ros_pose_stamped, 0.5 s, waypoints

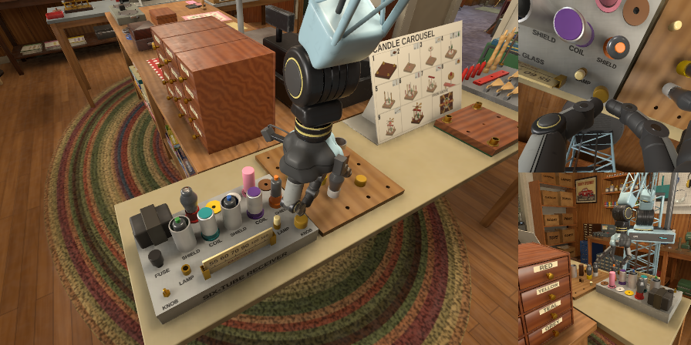R 556 -121 117, 1 0 -100, -9 -100 0, 2, tips 0 -14 176, 30 124 158, 0 11 178, -30 124 157. Camera 398 239 560, 44 -59 -68, -82 -58 -3
pose: {position: {x: 0.5555, y: -0.1206, z: 0.1167}, orientation: {x: 0.999, y: -0.046, z: 0.004, w: 0.002}}
gripper: {position: 0.0024}
thumb: {thumb_x: 0.0000, thumb_y: -0.0143, thumb_z: 0.1759}
index: {index_x: 0.0303, index_y: 0.1238, index_z: 0.1578}
middle: {middle_x: 0.0000, middle_y: 0.0114, middle_z: 0.1779}
ring: {ring_x: -0.0303, ring_y: 0.1243, ring_z: 0.1574}

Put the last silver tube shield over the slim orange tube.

pose: {position: {x: 0.5688, y: -0.2229, z: 0.1430}, orientation: {x: 0.997, y: -0.080, z: 0.002, w: 0.004}}
gripper: {position: 0.0392}
thumb: {thumb_x: 0.0000, thumb_y: -0.0336, thumb_z: 0.1760}
index: {index_x: 0.0303, index_y: 0.1243, index_z: 0.1568}
middle: {middle_x: 0.0000, middle_y: 0.0313, middle_z: 0.1778}
ring: {ring_x: -0.0303, ring_y: 0.1258, ring_z: 0.1558}
